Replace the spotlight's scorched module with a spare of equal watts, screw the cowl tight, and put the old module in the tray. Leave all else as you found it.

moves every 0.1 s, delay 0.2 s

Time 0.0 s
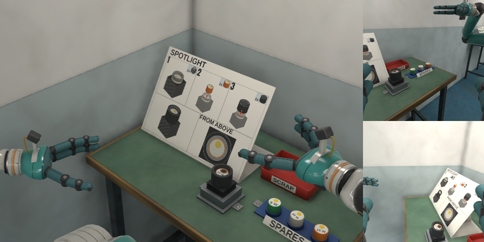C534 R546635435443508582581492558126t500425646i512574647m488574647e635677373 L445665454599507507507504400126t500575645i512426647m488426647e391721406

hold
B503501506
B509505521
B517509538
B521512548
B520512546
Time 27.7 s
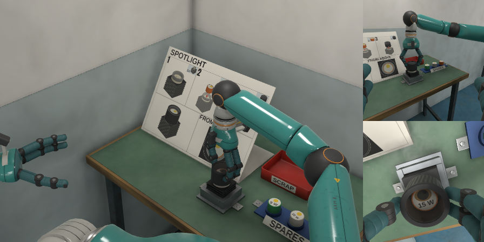C534 R526703495500600500553500415050t500467645i512534646m488534646e576658441 L429665456597507523523504403126t500575645i512426647m488426647e383721399

Le504504506
Le510510518
Le515514527
Le517513530
Le518511531
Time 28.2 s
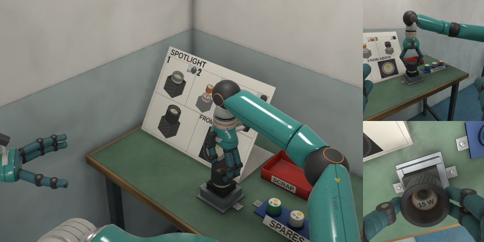C534 R526703495500600500553500415050t500467645i512534646m488534646e576659441 L429665456597507523523504403126t500575645i512426647m488426647e387725406

Le519508532
L500499500e519506533
Le518503532
Lt500497500i500503500m500503500e518501531
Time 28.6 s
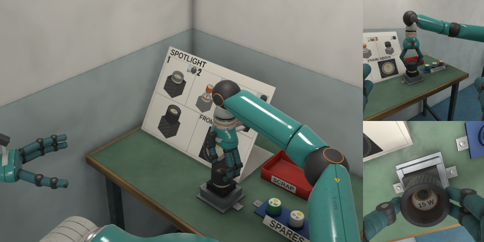C534 R526702495500600500553500415050t500467645i512534646m488534646e576658441 L429665456597507523523504403126t500575645i512426647m488426647e395729419

R500493499 L507500502499500502500t500489500i500511500m500511500
R500486499 L516500505498500503500t500488500i500512500m500512500
R502480494 L524500509496500505500t500489500i500511500m500511500e497497501
R505478487 L530501511494499506500t500492500i500511500m500511500
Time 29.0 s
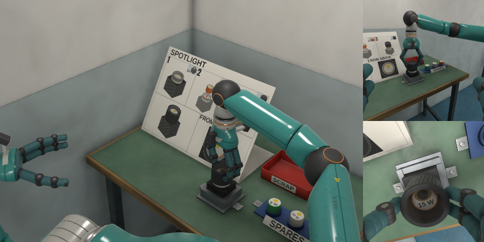C534 R526701495500600500553500415050t500467645i512534646m488534646e576657441 L431665457597508523523503403118t500568646i512433647m488433647e400729428

R508483479e520490494 L535501512492499508500t500494500i500511500m500511500
R511492471e528488491 L538502513491499509500t500495500i500511500m500511500
R512499467e533493488 L539503514491498508500t500494500i500511500m500511500
R512501467e530499489 L538503514491497508500t500493500i500510500m500510500
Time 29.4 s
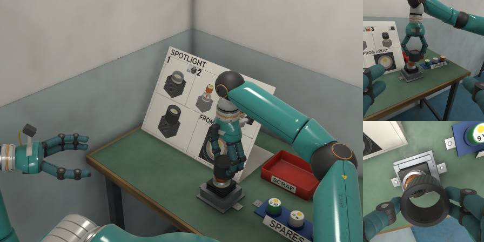C534 R529693488500600500553500415050t500467645i512534646m488534646e584652438 L444666462595521522524496403094t500558646i512447647m488447647e397725431

R512506467e528503489 L538504514490497508500t500492500i500504500m500504500
R512507468 L538504514490497508500t500492500i500504500m500504500
R511513469 L538506514490496508500i500500499m500500499
R510515470 L538506514490496508500t500498500i500506500m500506500
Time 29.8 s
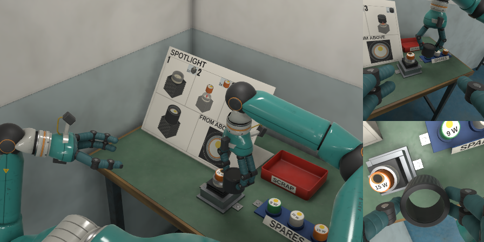C534 R534694474500600501553501415050t500467645i512534646m488534646e597653433 L461668468591535521528485405077t500550646i512456647m488456647e393717437

R510519473 L538506514490496509500t500501500i500501500m500501500
R509522476 L538507514490495511500t500497499
R507524481 L535508513490495513500t500493500i500504500m500504500
R505525486 L533507512490495515500t500499500i500499500m500499500
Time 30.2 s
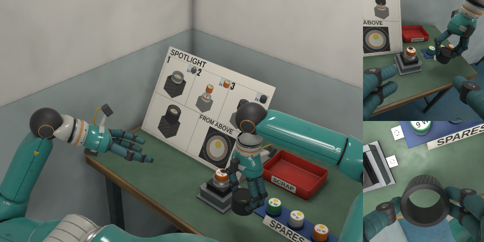C534 R539702461500600501553501415050t500467645i512534646m488534646e606658429 L477671475584551520536475410071t500547646i512459647m488459647e391701447

R503524490 L530507511491495515500t500499500
R502520494 L526506511492495515500
R501517497 L522506510493495514500e522458524
R500516499 L522506510493495514500e531470527
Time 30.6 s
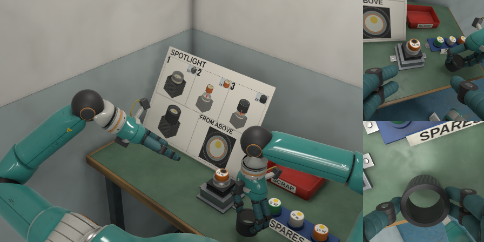C534 R541712455500600500553500415050t500467645i512534646m488534646e609664427 L491675480569570516548472417068t500544646i512459647m488459647e394676459

R500514500 L527508511493495516500
R500512500 L533510513492494519500
R501508500 L536512514492493522500
L537514513493493523500e571482525
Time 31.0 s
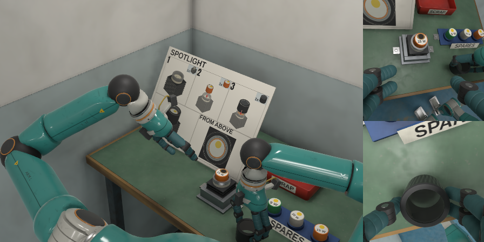C534 R541719455500600500553500415050t500467645i512534646m488534646e610667427 L502678485550586511561475424068t500543646i512458647m488458647e414667473

L538517513494494524500e567475516
L536519513495494523500e563474508
L531521512496494518500e552477502
L526522510498496512500e539484499
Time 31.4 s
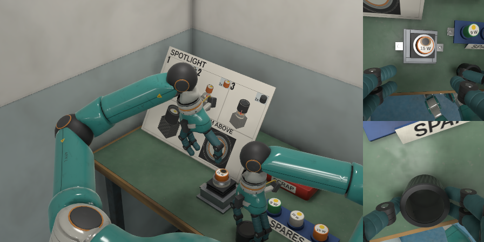C534 R541720455500600500553500415050t500467645i512534646m488534646e609667427 L517685490517599503574490433068t500543646i512458647m488458647e444658481

L517521507499498507500e522489498
L509520504e510497499
L505510503e503500500
Re500499500
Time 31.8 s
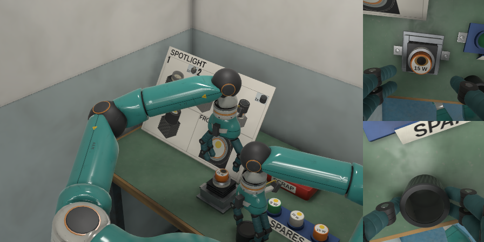C534 R541720455500600500553500415050t500467645i512534646m488533646e610667427 L526694494499600500578500437068t500543646i512458647m488458647e455653481

hold
hold
Rt500525493i500480495m500481496 L498506500501500501500t500498500i500502500m500502500
R500502500500501500500t500511498i500491499m500492499 L497511502t500489500i500511500m500511500
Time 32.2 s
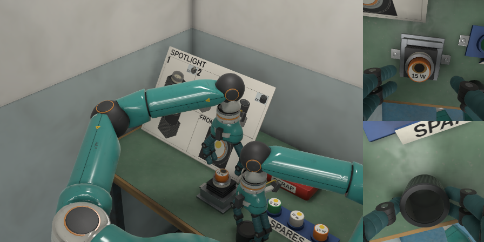C534 R541720455500600500553500415050t500467645i512534646m488533646e610667427 L527696494500600500578500437068t500543646i512458647m488458647e455653481

R500502500500502500500t500499500i500501500m500501500 L497514502501500502500t500488500i500512500m500512500
R500500500t500498500i500502500m500502500 L499515501501500502500t500488500i500512500m500512500
R500489499t500497500i500503500m500503500 L500514500t500488500i500512500m500512500
R503475499501501501500t500497500i500504500m500504500 L500511500t500488500i500512500m500512500
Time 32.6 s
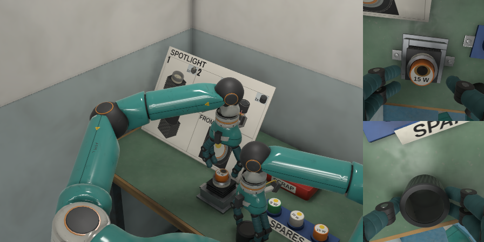C534 R541720455500600500552500415053t500465645i512535646m488535646e610667427 L526701495498600502578503437050t500534646i512467647m488467647e455655481

R518469500501505500500t500493500i500507500m500507500 Lt500498500i500502500m500502500
R534473499500510500500i500505500m500505500 Lt500493498i500505499m500505499
R545481499499515500500 L500501500t500489496i500508497m500508497
R550488498499518500500 L500501500t500486496i500511497m500511497
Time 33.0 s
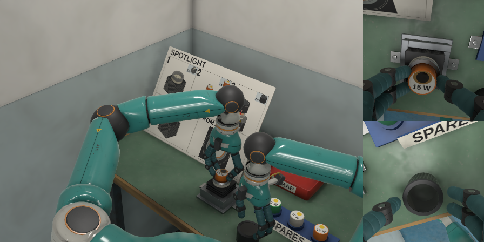C534 R546710455500600501547501412063t500460645i512540646m488540646e615661422 L526704495497600502578503438032t500525646i512476647m488476647e455657481

R552494499500519500500e530492464 Lt500488496
R552497499500519500500 Lt500488496
R551501499500517500500 L500498500
R547504499500514500500 L500496500
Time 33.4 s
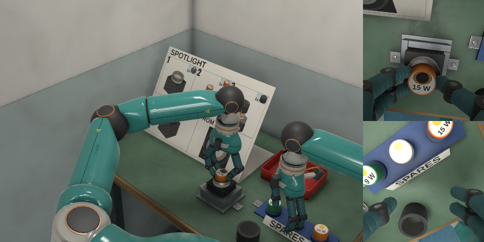C534 R568706454499600500522500403068t500457645i512542646m488542646e628658407 L526704495497600502578503437028t500523645i512478646m488478646e455657481

R536508499500509499500 L500491500
R525510499500505499500 L500487500
R513507499 L500483500
L500482500
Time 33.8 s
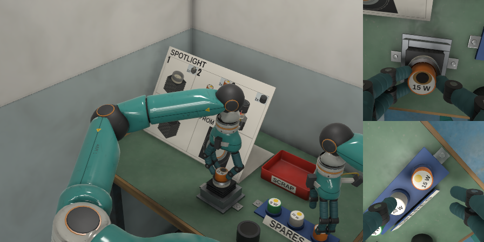C534 R586708454500600500505500400068t500457645i512542646m488542646e634659397 L526702495497600502578504437028t500523645i512478646m488478646e455655481

L500488500
hold
L500500500
hold
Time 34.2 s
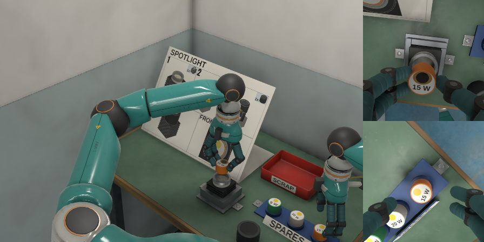C534 R588709454500600500504500400068t500457645i512542646m488542646e634659396 L526696495497600502578503437028t500523645i512478646m488478646e456653481

R499501501t500504500i500496500m500496500 L500499500501500500500
R499505503499500500500t500512500i500488500m500488500 L498496502502499500500
R498511504498500500500t500512500i500488500 L495493505503498499500
R498516503497500500500t500512500i500488500m500488500 L492492509505498498500
R499518502t500512500i500488500m500489500 L488492512507497497500
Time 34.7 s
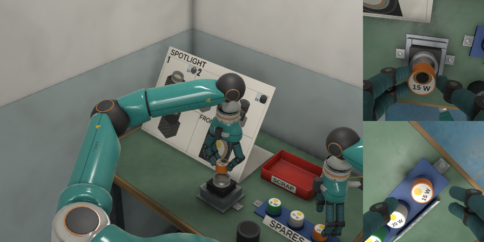C534 R587710454500600499504499400055t500464645i512536646m488535646e634660397 L525695495497600504579505438028t500523645i512478646m488478646e455652480

R500516500499500500500t500512500i500488500m500489500 L484492516509496496500
R500512499t500501500i500499500m500499500 L481494519511495495500
R500506500t500504498i500497499m500497499e500500500 L479496520513494494500
Rt500509497i500493498m500494498e499498501 L478497520514493494500
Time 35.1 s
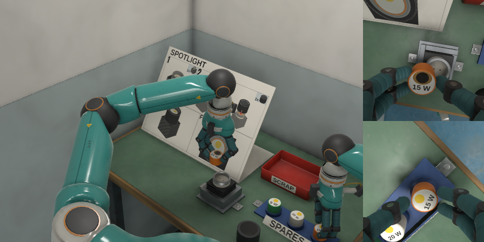C534 R587717455500600497504497400030t500476646i512523647m488523646e633664399 L520691502502599516582508443028t500523645i512478646m488478646e445650480

Rt500513496i500490497m500491498 L478498521515493493500
R500500500m500491498 L479498521515493492500
Ri500490498m500491498 L478500521515494491500
R499499500m500491498 L478500521515494491500
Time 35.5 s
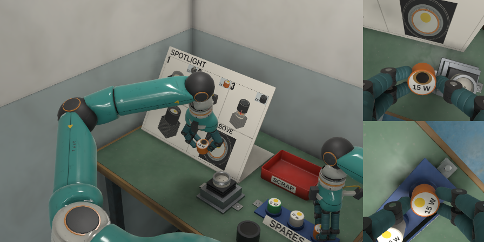C534 R587718455500600497504497400028t500478645i512523646m488523646e633663399 L510690511508592537588511454028t500523645i512478646m488478646e431651478

R499492500 L478501521514494491500
R499484500i500490497 L479501521513494491500
R494474504 L480501520513495491500
R487467509500501500500 L481502519512496491500
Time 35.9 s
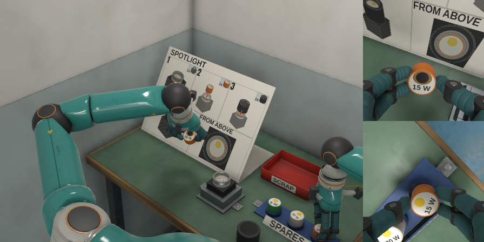C534 R587716455500600497504497400028t500477645i512522647m488522646e633662399 L501690521515580557593508465028t500523645i512478646m488478646e418653473

R476467516500503500500 L482503518509497493500
R467472522500505500500 L484503516507498495500
R462479526500507500500e472488536 L488504512505498496500
R460483527500508500500 L492505508503499497500
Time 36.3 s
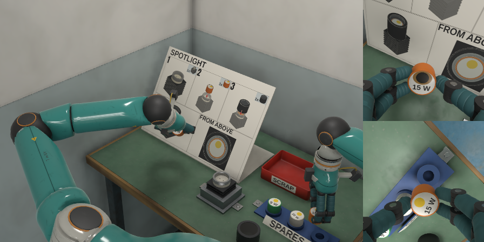C534 R579703460500600497501497400028t500477645i512522646m488522646e626657409 L492690529520568570596502471028t500523645i512478646m488478646e408656469

R459487527500509500500 L496503504502500498500
R459490527500509500500
R459493528500509500500
R458494528500509500500
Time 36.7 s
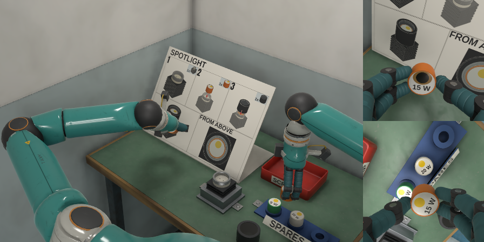C534 R562696471500600496488496401028t500477645i512522646m488522646e611654424 L489692532521564574596500472028t500523645i512478646m488478646e406657467

R457496528501508500500e457492524
R458498528501507500500
R459500527501506501500
R462504525500504500500
